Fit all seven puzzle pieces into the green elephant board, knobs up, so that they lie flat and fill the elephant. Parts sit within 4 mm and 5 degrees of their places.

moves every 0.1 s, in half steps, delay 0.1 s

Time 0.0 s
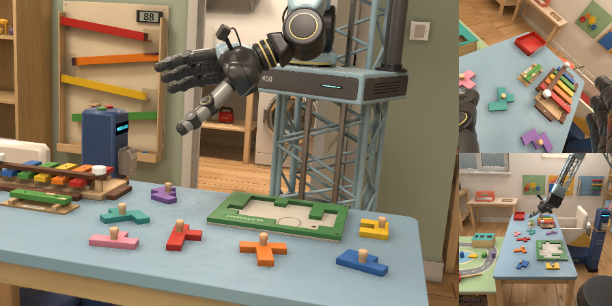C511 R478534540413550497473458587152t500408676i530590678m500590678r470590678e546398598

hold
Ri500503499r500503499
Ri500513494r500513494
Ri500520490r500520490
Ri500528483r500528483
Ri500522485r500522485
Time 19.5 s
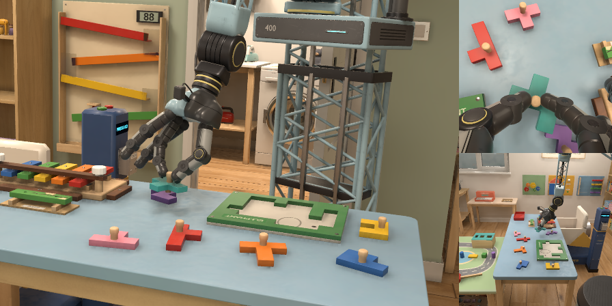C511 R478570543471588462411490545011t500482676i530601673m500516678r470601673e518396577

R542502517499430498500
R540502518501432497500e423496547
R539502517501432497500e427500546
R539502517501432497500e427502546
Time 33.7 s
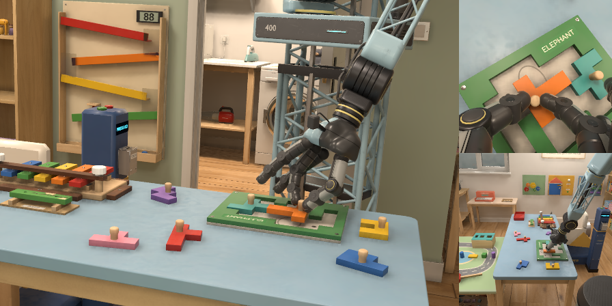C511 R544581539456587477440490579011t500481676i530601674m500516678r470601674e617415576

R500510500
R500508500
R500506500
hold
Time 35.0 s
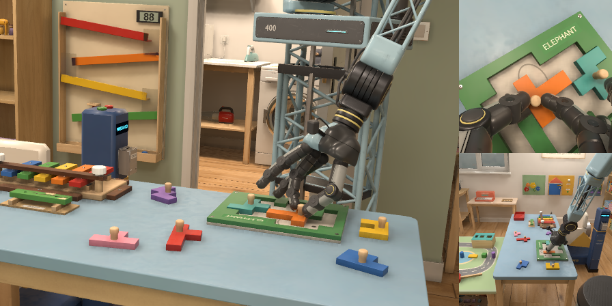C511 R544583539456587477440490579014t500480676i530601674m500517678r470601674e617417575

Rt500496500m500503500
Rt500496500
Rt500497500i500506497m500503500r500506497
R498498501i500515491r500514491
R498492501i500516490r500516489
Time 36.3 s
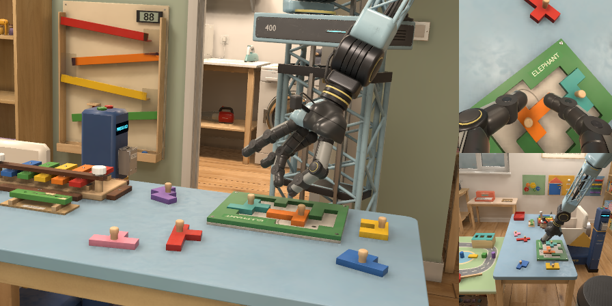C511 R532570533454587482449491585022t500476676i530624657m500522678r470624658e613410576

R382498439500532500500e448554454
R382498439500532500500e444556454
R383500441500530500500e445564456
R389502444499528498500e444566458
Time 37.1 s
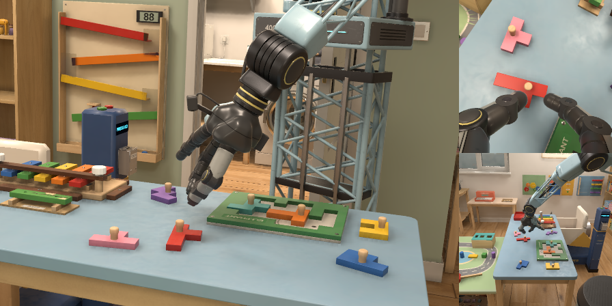C511 R489571510452588503487490599022t500476676i530624657m500522678r470625657e593434559

R491508496
hold
R501502502500500500500
hold
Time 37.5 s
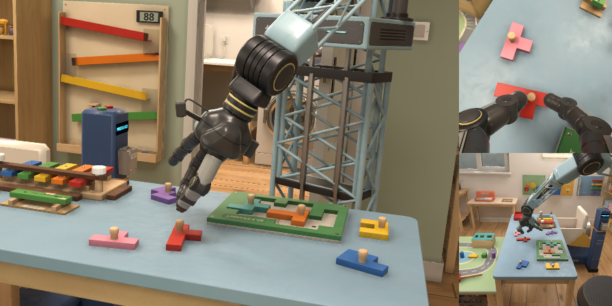C511 R486573509452588503489491599022t500476676i530624657m500522678r470625657e590437558

hold
R499502498
R499506498
R495514496
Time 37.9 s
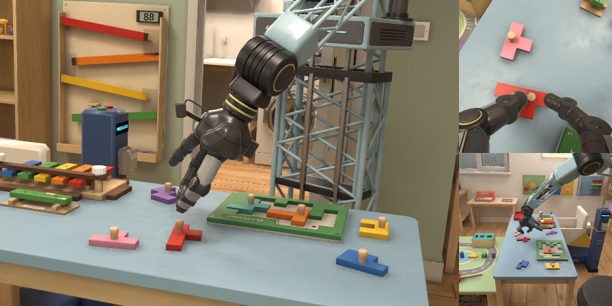C511 R486574509452588503489491599022t500476676i530624657m500522678r470625657e590437558

R494522497
R494530497
R496534498
R500532500
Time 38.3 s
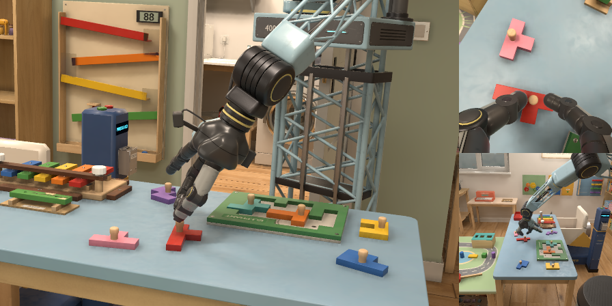C511 R484579508452588503489491599022t500476676i530624657m500522678r470625657e589441557

R500528500
R500518500
R500510500
hold
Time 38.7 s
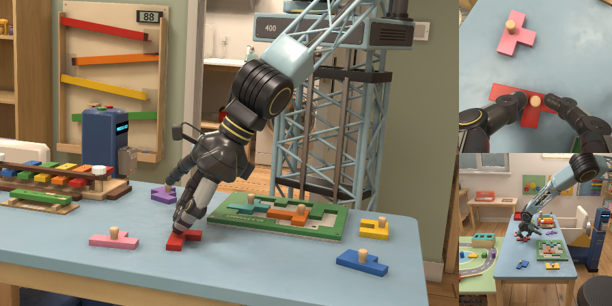C511 R484584508452588503489491599022t500476676i530624657m500522678r470625657e588446556

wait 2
Rt500503500m500496500
Rt500505500m500495500
Rm500495500
Rt500505500m500494500
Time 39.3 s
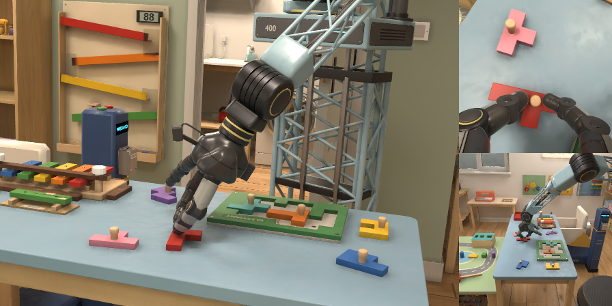C511 R485584508452588503489491599017t500478676i530624657m500519678r470625657e588446556

Rt500505500m500494500
Rt500501500m500497499
Rt500503498i500497503m500493496r500496503
Rt500504498i500494505m500492496r500493506
R500496500t500506498i500492506m500491497r500493506
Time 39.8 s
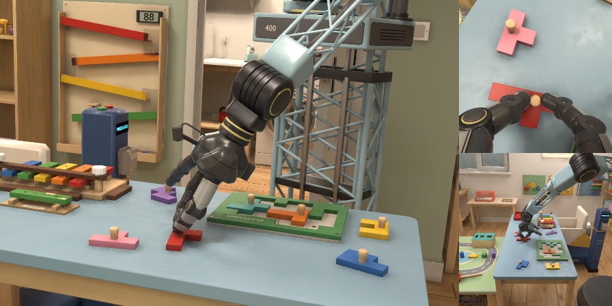C511 R485584508452588503489491599012t500481676i530624657m500516678r470624658e588446556

R500486500i500492506r500492506
R501468502500498500500i500492506r500492506
R504444502500494500500i500493505r500492506
R514436504500484500500i500492505r500492505
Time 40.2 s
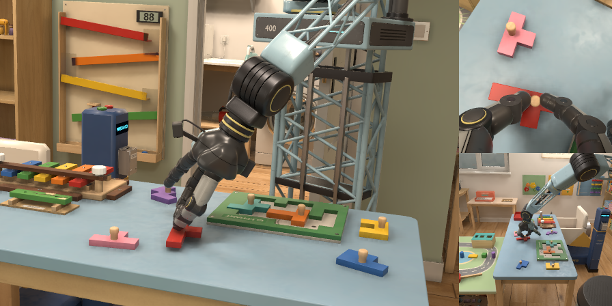C511 R485581508452588503489491599011t500482676i530615665m500516678r470614665e588443556

R526444513500470500500i500492505r500493504
R537466520500456500500
R548484523500444500500i500495503r500495503
R553496525500436500500i500494503r500495503
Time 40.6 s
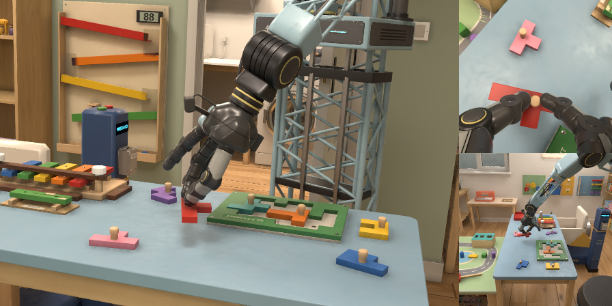C511 R489571510453588493470491595011t500482676i530606670m500516678r470605671e588426560

R556498525500432500500
R556498525500432500500
R556498525499432498500e379428523
R557498523501430497500e382446524
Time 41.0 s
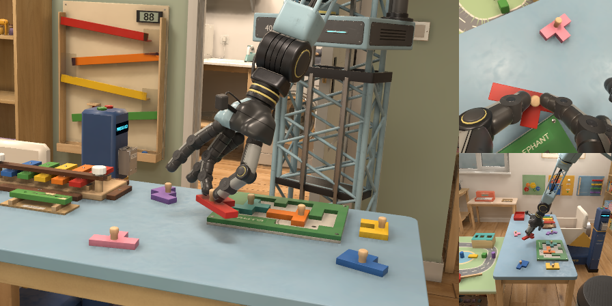C511 R501570515460587473430490571011t500482676i530600673m500516678r470601674e570406564

R557500523501430497500
R555500524499430498500
R553500525498432497500
R552500523500432496500
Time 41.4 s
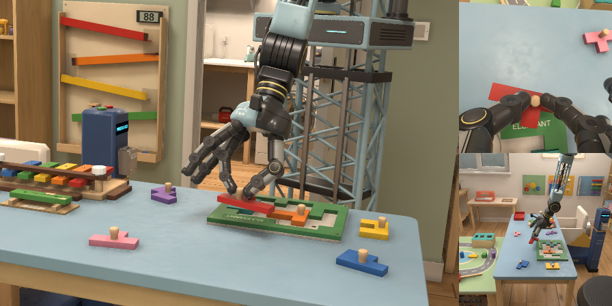C511 R513570519477587457405489530011t500482676i530600673m500516678r470601674e551397569

R552502523501430497500e410490520
R552502523501430497500e419494519
R552502523501430497500e420498521
R551502524501430497500e416500523
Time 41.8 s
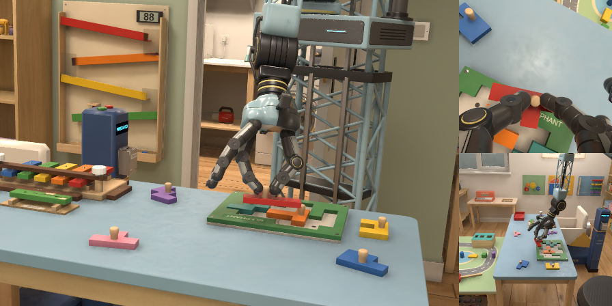C511 R525570523500588452402489482011t500482676i530600673m500516678r470601674e536395572

R551502524501430497500e414504524
R549502520503434498500
R545504518503440498500
R539504517502444499500
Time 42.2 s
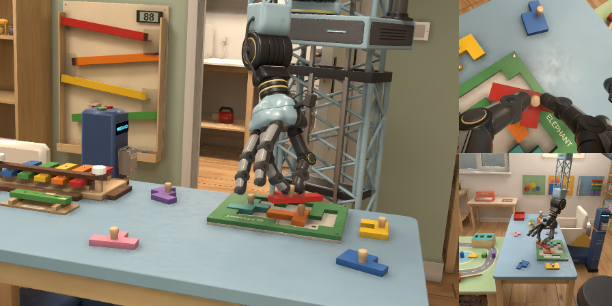C511 R537570527522588457422490438011t500482676i530600673m500516678r470601674e523394576

R534504515502450499500e427516521
R530502513502456499500e449514516
R529502511502460499500e490510499
R532504512502458499500e528506484
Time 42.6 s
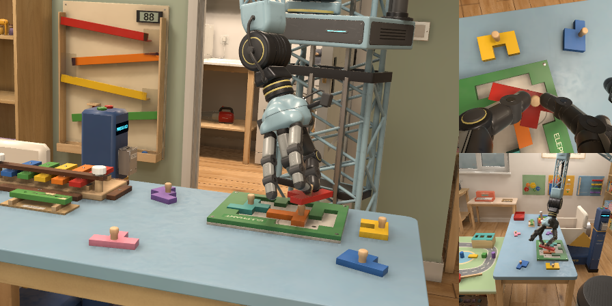C511 R545570531536588468449490415011t500482676i530600673m500516678r470601674e511396580

R537504513502452499500e554504474
R538508515502452499500
R529512511500462500500
R518514508500476500500
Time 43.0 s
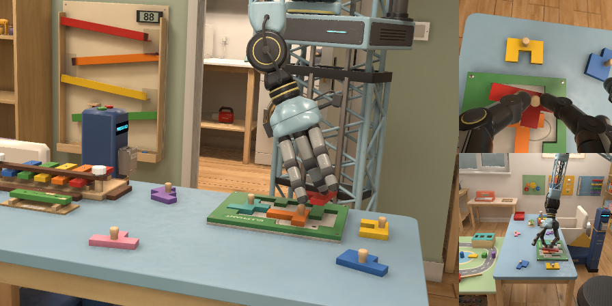C511 R553570533545588482479490403011t500482676i530600673m500516678r470601674e519397576

R508512502501488502500
R503506501
hold
hold
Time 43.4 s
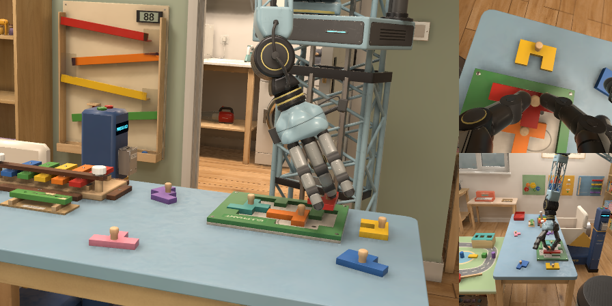C511 R556573534546588487490491401011t500482676i530600673m500516678r470601674e523400573

R498502501
R501506502
R504512502501498502500
R505518504
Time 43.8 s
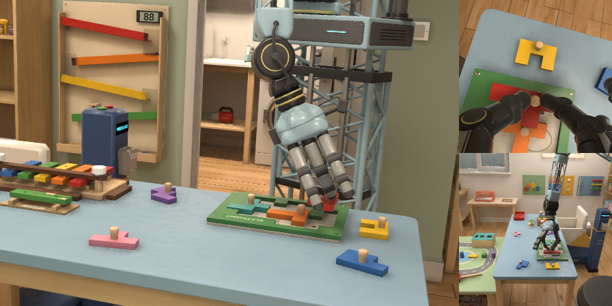C511 R556573534546588487490491401011t500482676i530600673m500516678r470601674e523400573

R505522504501500502500
R502524503501500502500
R500518500
R502516499
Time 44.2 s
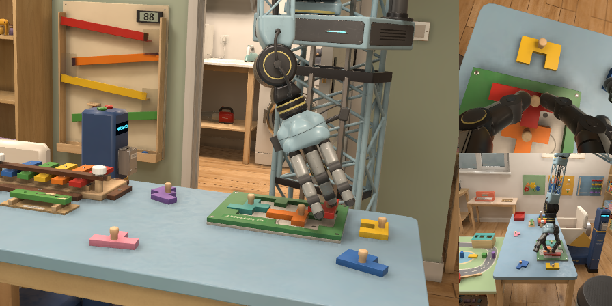C511 R556577535545589488491492401011t500482676i530600673m500516678r470601674e523403571

R501510502
R499508503
R500506500
R500510500
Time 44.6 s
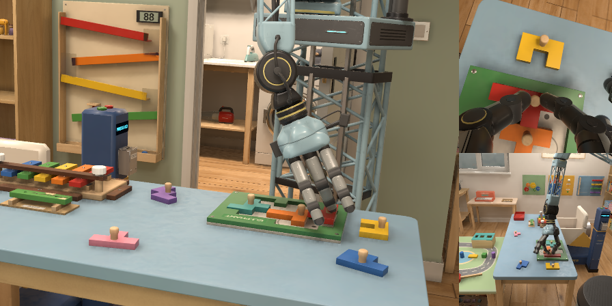C511 R556580535545589488491492401011t500482676i530600673m500516678r470601674e523406570

R500510500
R498510501
R500508500
R500508500e488508500
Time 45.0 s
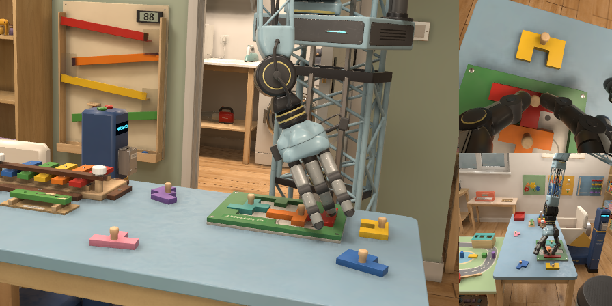C511 R556582535545589488491492401011t500482676i530600673m500516678r470601674e522407569

hold
hold
hold
R500502500t500504499m500494498
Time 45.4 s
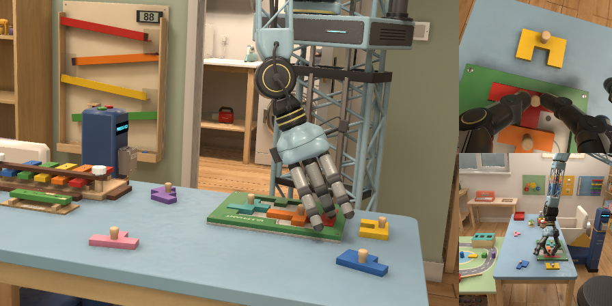C511 R556583535545589488491492401011t500482676i530600673m500516678r470601674e521408569

Rt500501499m500498499
Rt500499500m500501500
hold
Rt500499500m500501500
Rt500498500m500501500
Rt500496501m500503500
Rt500493501i500508496m500505500r500508495
Rt500492501i500513492m500504500r500516490
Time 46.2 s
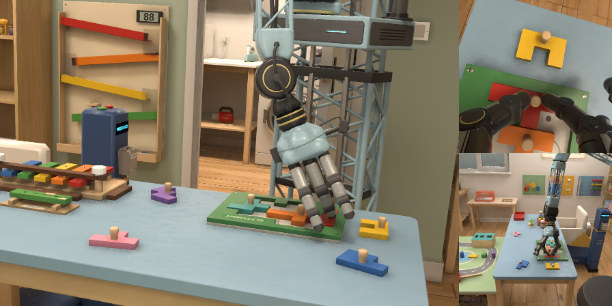C511 R557583535545589488491492401014t500481675i530600673m500518679r470601674e521409569

Rt500492501i500515491r500516489
R498500501t500493501i500513491r500515489
R498494501t500493501i500510493r500510492
R501482502i500508494
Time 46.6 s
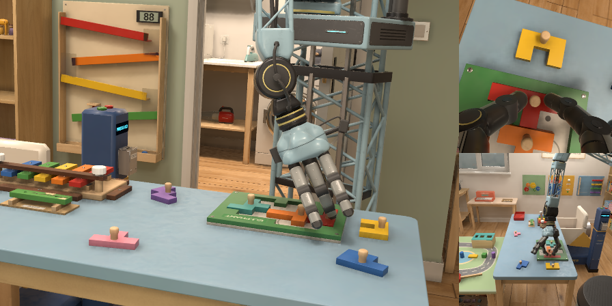C511 R556583535545589488491492401023t500476676i530615664m500522679r470617663e521408569

R509460499500502500500t500499500i500506495m500500499r500503497
R520442498500506500500t500503500i500504497r500502498
R544444493500514500500t500504500
R567460489499520498500t500504500i500501499e503468517
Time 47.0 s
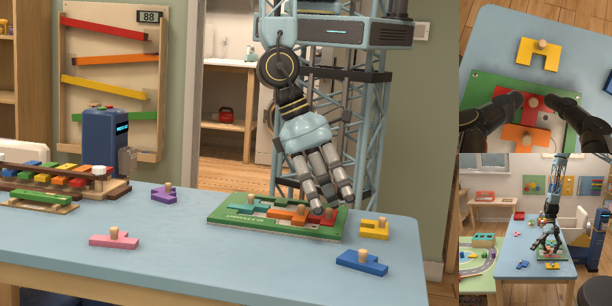C511 R558576535544589487489491401026t500472676i530624658m500522678r470623658e524402571

R572480489499520498500e487490510
R563492489499520498500e481504504
R560500491499518498500e508506493
R558506492499516498500e546504483
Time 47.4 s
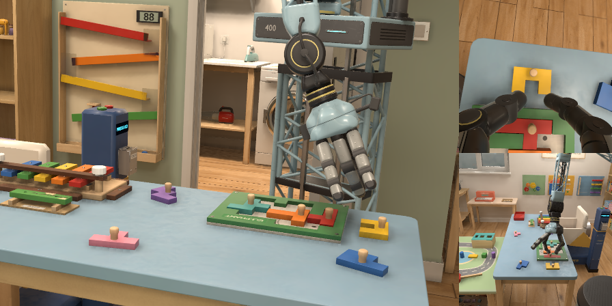C511 R571570532543588481475491404023t500476676i530624657m500522678r470624657e523398574

R553512492499514498500
R538514494498510501500
R517512497498506501500
R503506498
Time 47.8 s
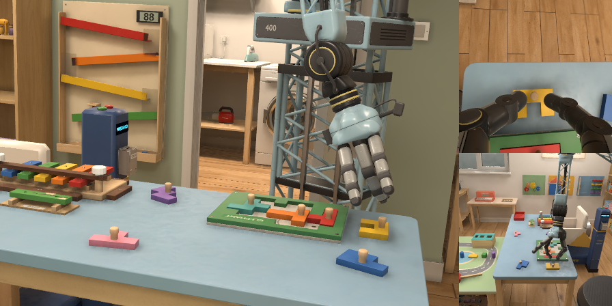C511 R582573531541588477466491406023t500476676i530625657m500522678r470624657e534399570

hold
hold
hold
R500502500
